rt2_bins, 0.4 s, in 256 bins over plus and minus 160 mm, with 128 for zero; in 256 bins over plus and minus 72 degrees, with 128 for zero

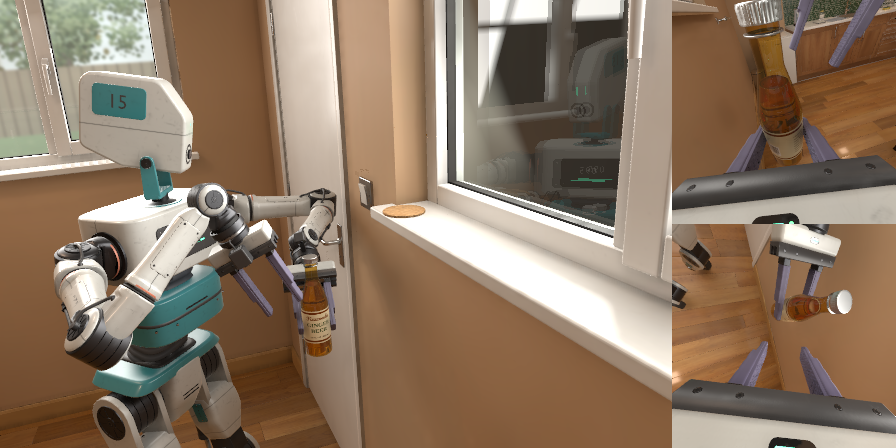R 485 -120 1138, 33 32 -89, 83 35 43, 61. L 504 -24 1040, 50 -72 -48, -82 -57 0, 60. Camera 1045 -932 1578, -44 85 -28, 89 44 -7

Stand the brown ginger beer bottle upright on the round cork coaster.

0 123 155 146 110 138 147 134 104 129 77 128 129 116 167
